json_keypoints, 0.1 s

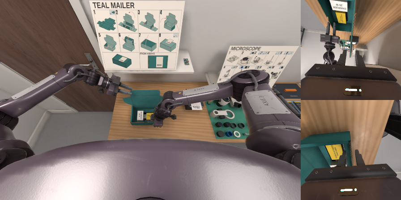R 339 -27 62, 0 21 -98, -100 -1 0, 26. L 474 125 254, -1 -83 -55, 100 1 -2, 26. Base. Head 0 60. Camera 124 1 755, 50 0 -87, 0 -100 0
{"right": {"points": [339.3, -52.0, 179.5, 361.9, -26.5, 62.2, 315.6, -27.0, 62.3]}, "left": {"points": [474.4, 224.8, 320.1, 496.8, 125.2, 253.0, 450.5, 124.8, 254.1]}, "base": [0.0, 0.0, 0.000], "head": [-0.002, 1.046]}

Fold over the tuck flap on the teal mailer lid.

{"right": {"points": [338.9, -51.8, 179.9, 361.6, -26.3, 62.6, 315.3, -26.8, 62.6]}, "left": {"points": [472.7, 205.6, 307.5, 495.8, 106.2, 240.3, 449.4, 105.5, 241.4]}, "base": [0.0, 0.1, 0.000], "head": [-0.003, 1.046]}
